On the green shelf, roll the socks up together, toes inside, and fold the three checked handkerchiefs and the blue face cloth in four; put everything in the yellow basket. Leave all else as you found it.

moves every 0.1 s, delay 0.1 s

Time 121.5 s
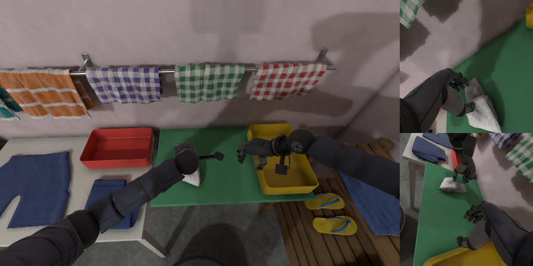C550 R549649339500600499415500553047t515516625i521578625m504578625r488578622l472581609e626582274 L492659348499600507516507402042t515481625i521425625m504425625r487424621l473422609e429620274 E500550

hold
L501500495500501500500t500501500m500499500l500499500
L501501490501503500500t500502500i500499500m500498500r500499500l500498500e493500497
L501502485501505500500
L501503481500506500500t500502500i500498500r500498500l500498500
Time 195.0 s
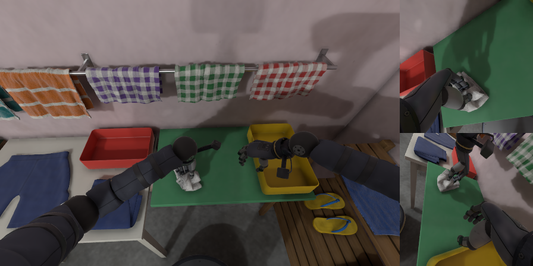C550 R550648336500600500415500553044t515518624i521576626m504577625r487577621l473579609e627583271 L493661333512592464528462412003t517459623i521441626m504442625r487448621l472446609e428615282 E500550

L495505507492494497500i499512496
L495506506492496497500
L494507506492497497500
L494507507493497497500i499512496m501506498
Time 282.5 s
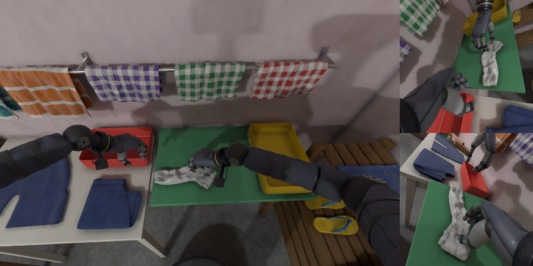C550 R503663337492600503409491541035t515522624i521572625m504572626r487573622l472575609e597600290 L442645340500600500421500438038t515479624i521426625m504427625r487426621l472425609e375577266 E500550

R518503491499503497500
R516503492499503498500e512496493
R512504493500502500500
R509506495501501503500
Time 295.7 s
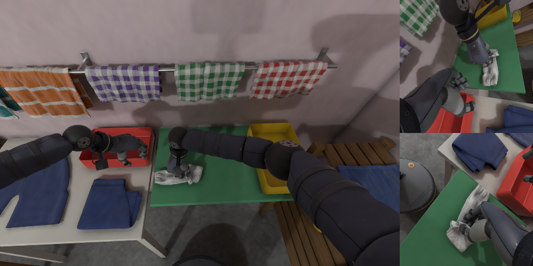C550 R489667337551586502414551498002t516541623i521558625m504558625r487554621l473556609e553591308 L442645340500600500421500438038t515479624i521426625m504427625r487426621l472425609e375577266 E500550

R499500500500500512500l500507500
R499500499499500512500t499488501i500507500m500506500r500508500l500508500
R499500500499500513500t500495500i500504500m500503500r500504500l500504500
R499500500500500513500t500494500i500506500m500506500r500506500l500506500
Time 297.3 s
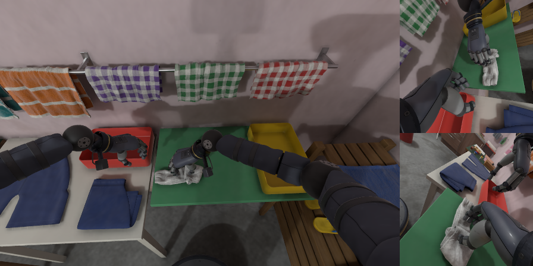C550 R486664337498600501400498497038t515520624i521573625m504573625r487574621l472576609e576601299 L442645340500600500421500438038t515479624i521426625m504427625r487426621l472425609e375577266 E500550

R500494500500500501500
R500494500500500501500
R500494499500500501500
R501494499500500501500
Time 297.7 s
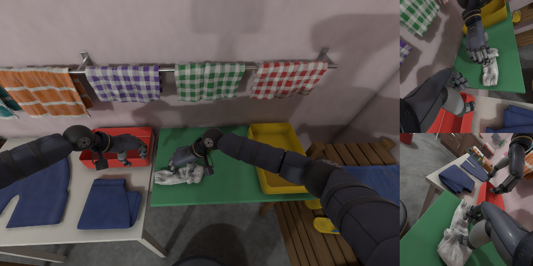C550 R486661337497600501400497498038t515520624i521573625m504573625r487574621l472576609e578600299 L442645340500600500421500438038t515479624i521426625m504427625r487426621l472425609e375577266 E500550

R501494500500500501500
R500495500
R500497500500500501500
hold
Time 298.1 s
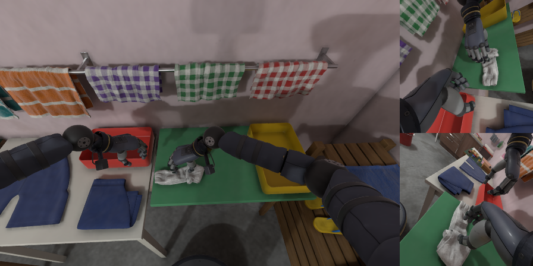C550 R486659336495600501400495498038t515520624i521573625m504573625r487574621l472576609e579600300 L442645340500600500421500438038t515479624i521426625m504427625r487426621l472425609e375577266 E500550

hold
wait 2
R504500500499502500500
R510500500499504500500t500499500i500501500m500501500r500501500l500501500e511498498
R515501501500507501500e517498495
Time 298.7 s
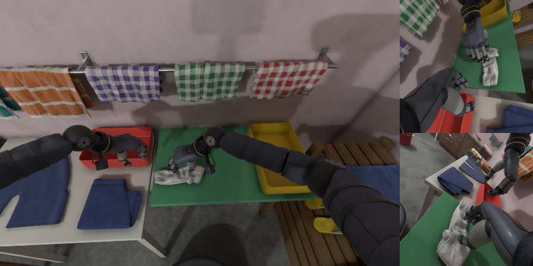C550 R486659337495600500400495499038t515520624i521573625m504573625r487574621l472576609e580600299 L442645340500600500421500438038t515479624i521426625m504427625r487426621l472425609e375577266 E500550

R519502501500509501500i500501500
R521503500500509501500t500499500i500501500m500501500
R521503500500510501500t500499500i500501500m500501500r500501500l500501500
R518503501500510500500
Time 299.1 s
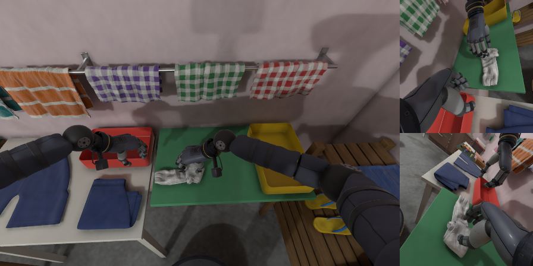C550 R494660337494600501401494511040t515520624i521574625m504574625r487575621l472577609e588599296 L442645340500600500421500438038t515479624i521426625m504427625r487426621l472425609e375577266 E500550

R515504501500509501500t500499500
R511505500500505503500
R508507499500502504500
R504509500501500505500
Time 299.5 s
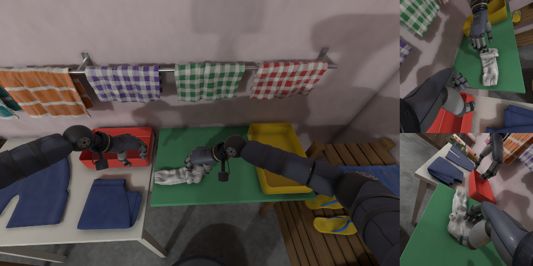C550 R501661337491600502403491523041t515519624i521575625m504575625r487575621l472577609e594601291 L442645340500600500421500438038t515479624i521426625m504427625r487426621l472425609e375577266 E500550

R502510501502500505500
R501509500502500505500
R500509500501500505500
R500510499501500506500
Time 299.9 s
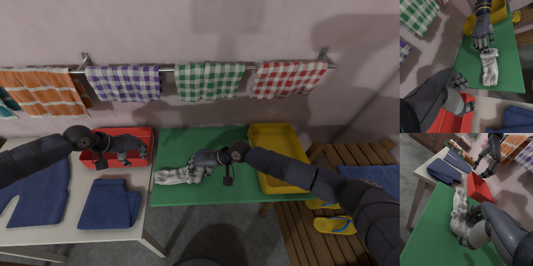C550 R502665337484599504404483523041t515519624i521575625m504575625r487575621l472578609e596603288 L442645340500600500421500438038t515479624i521426625m504427625r487426621l472425609e375577266 E500550

R500509499501500506500
R501507500501500504500
R501505501501500503500
hold
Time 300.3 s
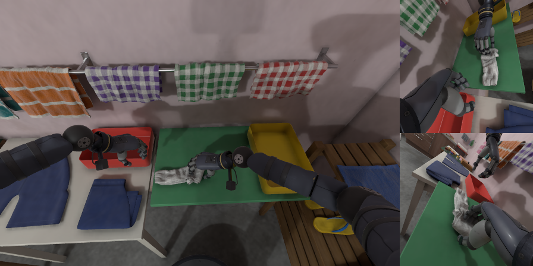C550 R501669337476597505406475523041t515519624i521575625m504575625r487575621l472578609e596606285 L442645340500600500421500438038t515479624i521426625m504427625r487426621l472425609e375577266 E500550

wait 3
R499501500
hold
hold
R500502500t501500500i500501500
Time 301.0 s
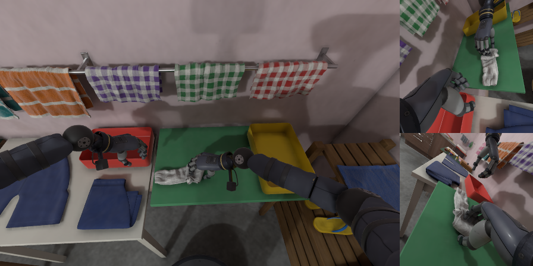C550 R501670338475597505406474523042t515519624i521576625m504575625r487575621l472578609e595607285 L442645340500600500421500438038t515479624i521426625m504427625r487426621l472425609e375577266 E500550

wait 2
R499502499r500498500l500498500
R498502499501500501500t500505500i500498500m500498500r500495500l500495500
Rt501511498i500495499m500497499l500495500
R498502500500500501500t501513498i500494499m500496499
R497502500500500502500t501516497i500491499m500495499r500497500l500497500
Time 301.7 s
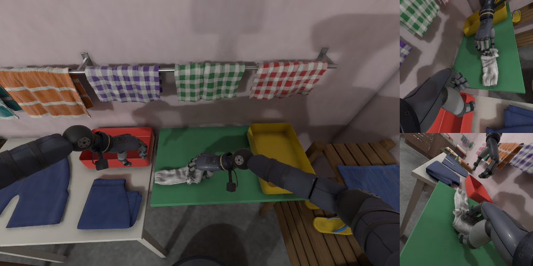C550 R501670338474596506406474523032t516525623i521573625m504573625r487571621l472573609e595607284 L442645340500600500421500438038t515479624i521426625m504427625r487426621l472425609e375577266 E500550

R498501500t501514497i500491499m500494499r500497500l500497500
R499501500501500501500t501511497i500492499m500494499r500496500l500496500
R499500500501500501500t501508498i499493499m500494500r500495500l500495500
R498500500t500504499r500495500l500495500
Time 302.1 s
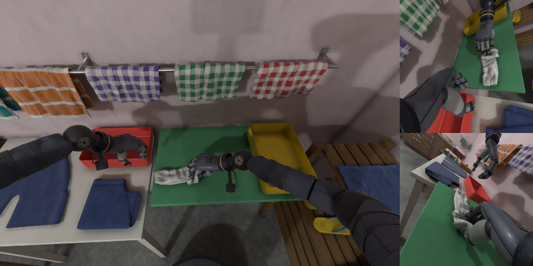C550 R500671338472596507407471522009t517540620i521564624m504566624r487567621l472569609e595608284 L442645340500600500421500438038t515479624i521426625m504427625r487426621l472425609e375577266 E500550

Rt500502500m500497500r500496500l500496500
R498500501t500501501i500497500m500497500r500496500l500496500
Rt500500501
R498500500500500499500r500497500l500497500
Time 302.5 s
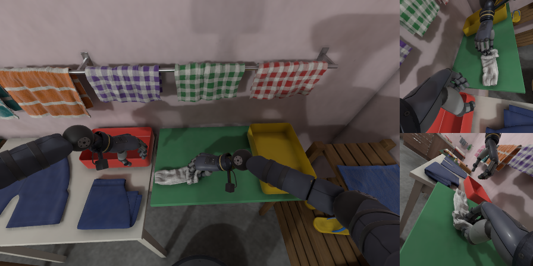C550 R499670338472596507407471522007t516540621i520561624m504562624r487562622l472563609e594608284 L442645340500600500421500438038t515479624i521426625m504427625r487426621l472425609e375577266 E500550

R498500500i500497500m500498500r500497500l501497500
R498500500i500498500
R499500500500500499500t500503499i500497499m500498499
R499500501499500498500t500508497i500495498m500496499r500498500l500499500
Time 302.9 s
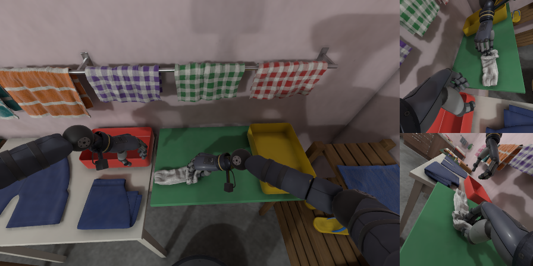C550 R499670338473596507407472522006t516539622i520560624m504561624r487558622l473560609e594608284 L442645340500600500421500438038t515479624i521426625m504427625r487426621l472425609e375577266 E500550

R499500501499500497500t501510497i500494498
R499500500499500496500t501511496i500493498
R499499500499500496500m500496499l500499500
R500500500499500497500t501511496i500492498
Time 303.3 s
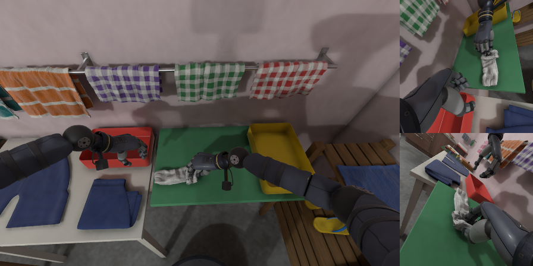C550 R498670338478597506405477523004t516541622i521560624m504560624r487557622l473559609e593607286 L442645340500600500421500438038t515479624i521426625m504427625r487426621l472425609e375577266 E500550

R500500500499500497500l500499500
R499499500499500496500r500499500l500499500
R499499500499500496500t501512495i499491497m500495498l500499500
R499500500499500496500r500498500l500499500
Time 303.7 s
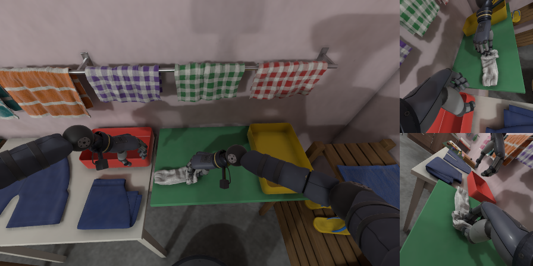C550 R498670338483598504404482523003t516541622i521560625m504559625r487556622l472558609e592606288 L442645340500600500421500438038t515479624i521426625m504427625r487426621l472425609e375577266 E500550

R499500500500500497500
R500500500500500498500
hold
hold
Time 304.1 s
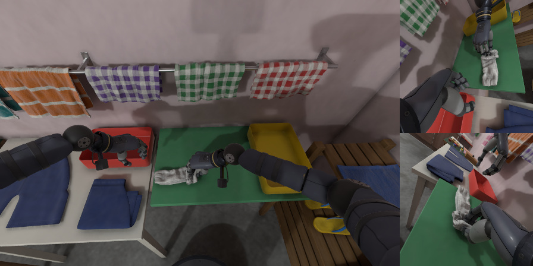C550 R498670338487599504404486523003t516541622i520559625m504559624r487555622l472557609e591605289 L442645340500600500421500438038t515479624i521426625m504427625r487426621l472425609e375577266 E500550

hold
hold
hold
R500500500
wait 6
R502499500
R505498500500499500500
R510497501500498500500
R514496501499498500500
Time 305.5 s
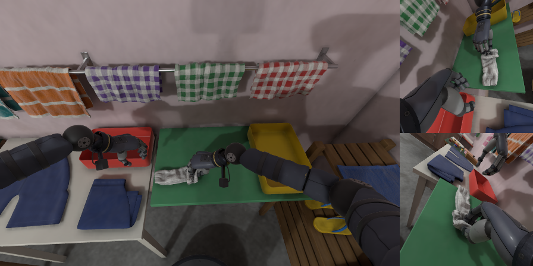C550 R500669338487599504403486522003t516541622i520560625m504559624r487555622l472557609e592604289 L442645340500600500421500438038t515479624i521426625m504427625r487426621l472425609e375577266 E500550

R517497501499498499500
R519498501500498499500
R521499501500497499500
R522500501
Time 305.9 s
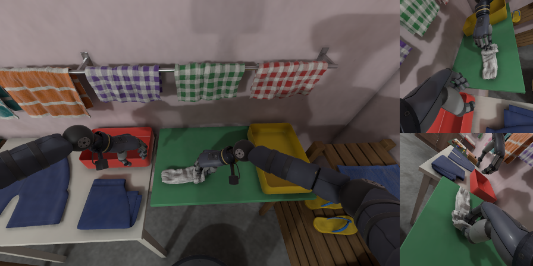C550 R508668339487599503403487519003t516541622i520560625m504559624r487555622l472557609e597602288 L442645340500600500421500438038t515479624i521426625m504427625r487426621l472425609e375577266 E500550

R522499501500498499500
R521499501499497499500
R520499501499497499500
R517498501500498498500
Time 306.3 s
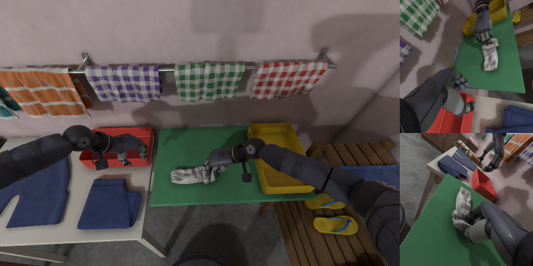C550 R517668339489599501402489515003t516541622i520560625m504559624r487555622l472557609e602600286 L442645340500600500421500438038t515479624i521426625m504427625r487426621l472425609e375577266 E500550

R511497500499498495500e505491505
R505495501499497492500
R499494500499496489500
R494493499498496487500
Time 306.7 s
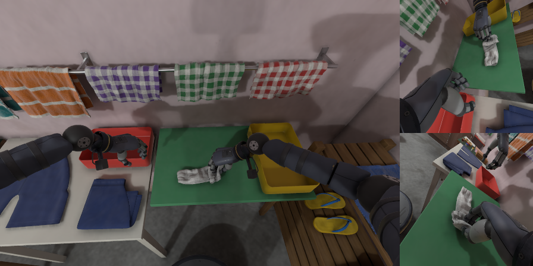C550 R522666340498600500401498511003t516541622i520560625m504559624r487555622l472557609e604597288 L442645340500600500421500438038t515479624i521426625m504427625r487426621l472425609e375577266 E500550

R492493500498497487500l500499500
R491495500499497487500
R490496499499496487500
R490496499500496487500
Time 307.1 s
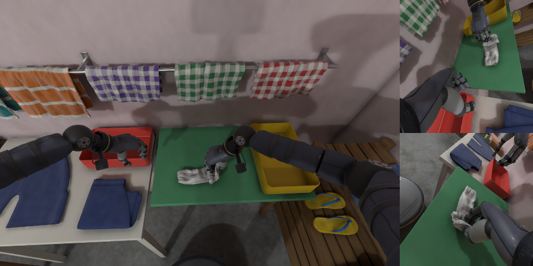C550 R519663339518598499402518506003t516541622i520559625m504559624r487555622l472557609e598593295 L442645340500600500421500438038t515479624i521426625m504427625r487426621l472425609e375577266 E500550

R490496499500497487500
R489497499500497488500
R491497499500497490500
R495497499500498493500
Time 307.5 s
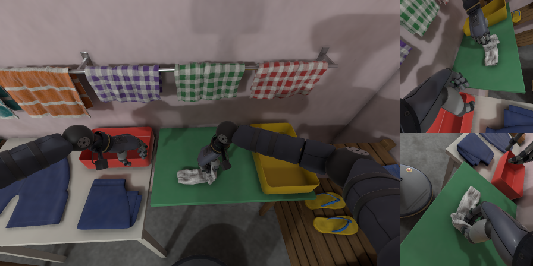C550 R515662339536593500407536501003t516541622i520559625m504559624r487555622l472556609e588591302 L442645340500600500421500438038t515479624i521426625m504427625r487426621l472425609e375577266 E500550

R498499499500499496500
hold
hold
hold
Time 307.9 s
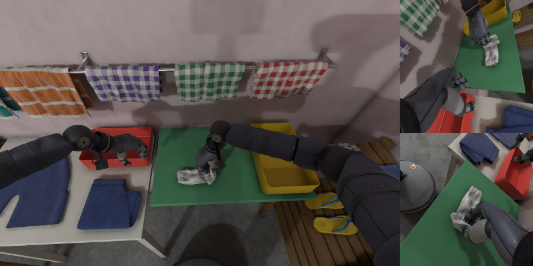C550 R515661339541591501409541500003t516541622i520559625m504558624r487555622l472556609e584590304 L442645340500600500421500438038t515479624i521426625m504427625r487426621l472425609e375577266 E500550

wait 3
R497500499500499498500
R494499499499498496500
R491499499500497494500
R490500498500496492500
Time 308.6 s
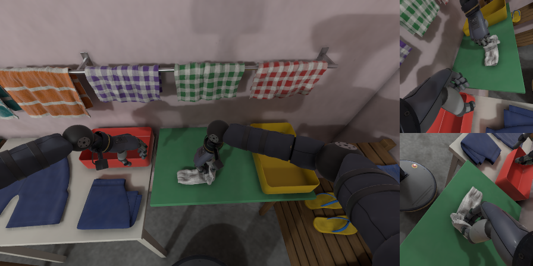C550 R513661338543590501410543498003t516541622i520559625m504558624r487555622l472556609e582589305 L442645340500600500421500438038t515479624i521426625m504427625r487426621l472425609e375577266 E500550

R489500497500496491500
R489500498500496491500
R490502498500497492500
R490503498501497494500
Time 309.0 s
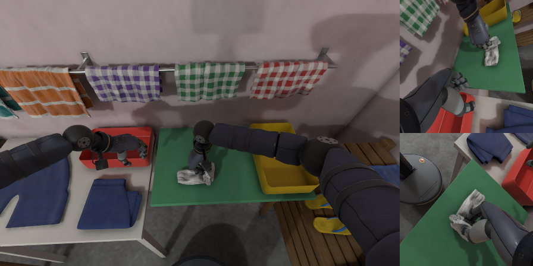C550 R509661338554584504417555493003t516541622i520559625m504558624r487555622l472556609e572588308 L442645340500600500421500438038t515479624i521426625m504427625r487426621l472425609e375577266 E500550

R491505498501497495500
R492506498501498495500
R491506498501498495500
R492507498500498495500
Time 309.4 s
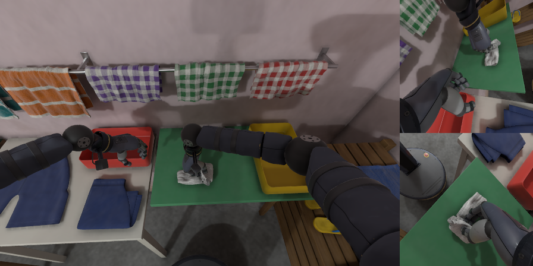C550 R505663337561579507422562490003t516541622i520559625m504558624r487555622l472556609e564589309 L442645340500600500421500438038t515479624i521426625m504427625r487426621l472425609e375577266 E500550

R494506498500498496500
R495504499
R497502499500500499500
Re498497501
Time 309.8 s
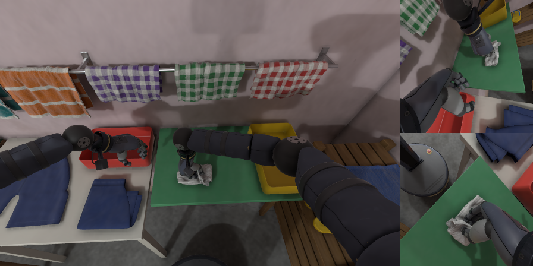C550 R503665336566575509426566489003t516541622i520559625m504558624r487555622l472556609e558589309 L442645340500600500421500438038t515479624i521426625m504427625r487426621l472425609e375577266 E500550

hold
hold
R500500500500500502500
R499500500500500505500t501511496
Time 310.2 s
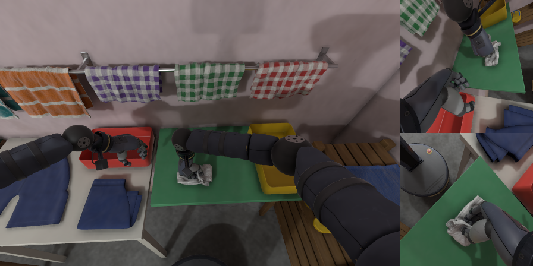C550 R502665336566575509426567489003t516541622i520559625m504558624r487555622l472556609e557589309 L442645340500600500421500438038t515479624i521426625m504427625r487426621l472425609e375577266 E500550

R499500499500500507500t500510497i500492498m501496499
R498500499499499509500t500509497i500493498
R498501499499500510500t500505499i500495499m500498500r500502500l500502500
R497501498499500510500t499496501i500501500m500502500r500506500l500506500
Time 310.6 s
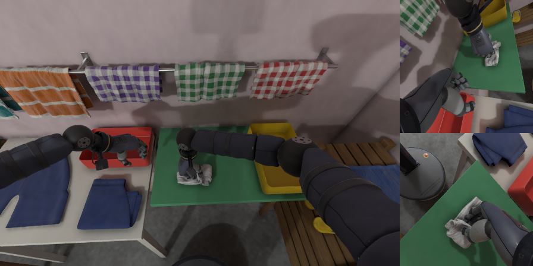C550 R501666336558581509420559488003t516541623i521559625m504558625r487555622l472556609e562590309 L442645340500600500421500438038t515479624i521426625m504427625r487426621l472425609e375577266 E500550

R498501498499500510500t499490501i500504500m500505500r501509500l500506500
R498501499499500511500t499490501l500507500
R499500500499500512500t499488501i500507500m500507500r500507500l500508500
R499499500498500513500t500494501i500504501m500504501r500504500l500506500
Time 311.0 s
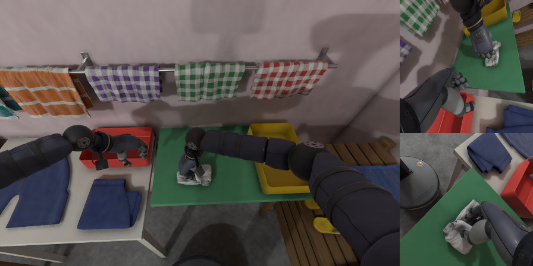C550 R500667335545589507412545487015t515533624i521562625m504562625r488563622l472563609e569592307 L442645340500600500421500438038t515479624i521426625m504427625r487426621l472425609e375577266 E500550

R499500500498500514500t500494500i500505500m500505500r500505500l500506500
R498500499498500514500i500503500m500504500r500504500l500504500
R498500500498500513500t500496500i500505500m500505500r500505500l500505500
R499500500498500513500
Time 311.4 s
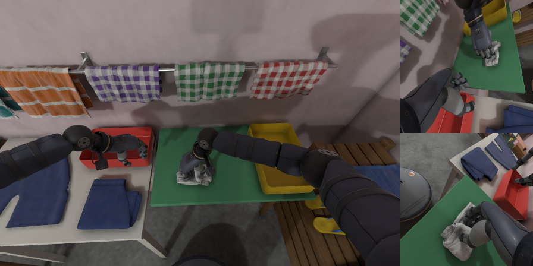C550 R498666335525597504404526486028t515525624i521568625m504568625r488569622l472571609e576595303 L442645340500600500421500438038t515479624i521426625m504427625r487426621l472425609e375577266 E500550

R499500500498500513500t500495500i500505500m500505500r500505500l500505500
R498499499499500512500m500503500
R498498499499500509500t501493500i500504500m500504500r500504500l500504500
R499497500499500507500
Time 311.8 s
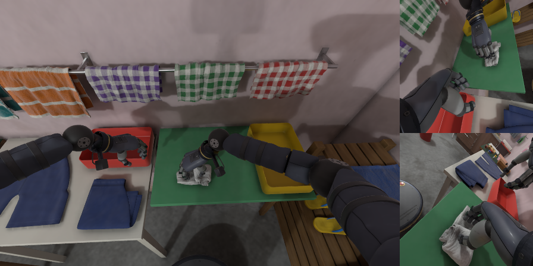C550 R496666335506600502401506485039t514520624i521573625m504574625r488574622l472576610e581599299 L442645340500600500421500438038t515479624i521426625m504427625r487426621l472425609e375577266 E500550

R499497500499500505500t501496500
R500496499r500501500e504497501
R501494500
R501494501500500501500t500501500
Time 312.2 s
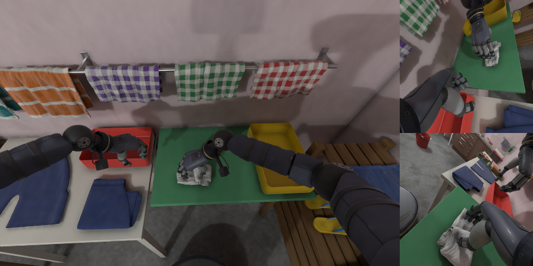C550 R496665335499600500401499485046t515515624i521576625m504576625r488577622l472578610e583600298 L442645340500600500421500438038t515479624i521426625m504427625r487426621l472425609e375577266 E500550

R500494500t500502500
R500494499t500503500
R500494499500500501500
R500495500
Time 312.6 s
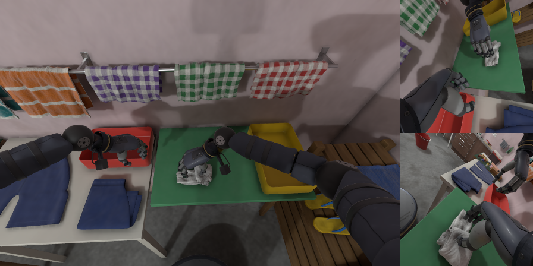C550 R496662335498600501401498485045t515516624i521576625m504576625r488577622l472578610e585599298 L442645340500600500421500438038t515479624i521426625m504427625r487426621l472425609e375577266 E500550

R500495500499500501500
R501494500
R501494500500500501500
R500494500
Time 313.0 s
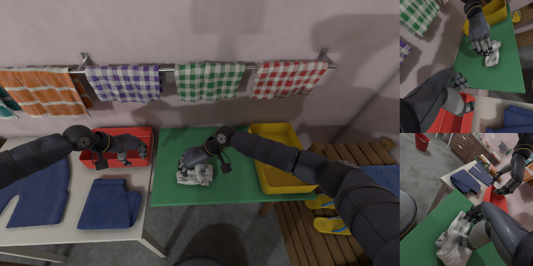C550 R496660335496600500401496485044t515517624i521576625m504576625r488577622l472578610e586598298 L442645340500600500421500438038t515479624i521426625m504427625r487426621l472425609e375577266 E500550

R500496500500500501500
R500497500
hold
hold
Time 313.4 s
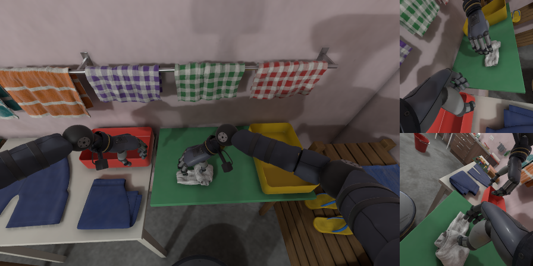C550 R496658335495600500401495485044t515517624i521576625m504576625r488577622l472578610e586598298 L442645340500600500421500438038t515479624i521426625m504427625r487426621l472425609e375577266 E500550

hold
R505500501500501501500
R510500502500503501500t500499500i500501500m500501500r500501500l500501500
R515501502500504501500
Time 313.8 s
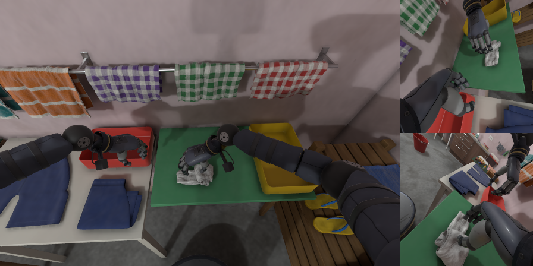C550 R498658335494600500401494487044t516517624i521576625m504576625r488577622l472578610e587598298 L442645340500600500421500438038t515479624i521426625m504427625r487426621l472425609e375577266 E500550

R518501502500505501500i500502500m500502500r500501500l500502500
R520501502499505501500m500501500
R520501503499505501500t500499500m500501500r500501500
R518502502500506501500
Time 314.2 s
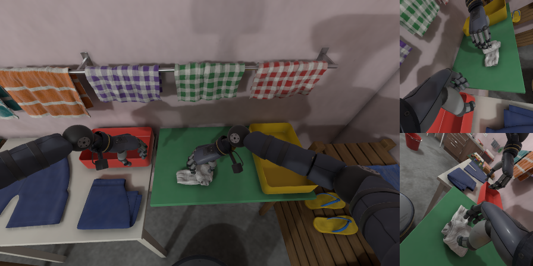C550 R505658336493600500400493494046t515516624i521578625m504578625r488578622l472580610e593598295 L442645340500600500421500438038t515479624i521426625m504427625r487426621l472425609e375577266 E500550

R516504502500505502500
R512506502500503505500
R509509501500502507500
R505512500500501508500
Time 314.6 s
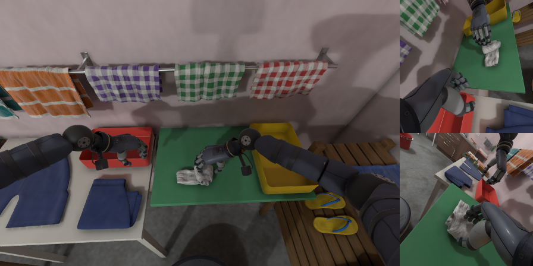C550 R511660337487599500401487500047t515516624i521578625m504578625r487579622l472580610e599599290 L442645340500600500421500438038t515479624i521426625m504427625r487426621l472425609e375577266 E500550

R503512501500500508500
R502511500500500507500
R501511500500500506500
R501510500500500505500
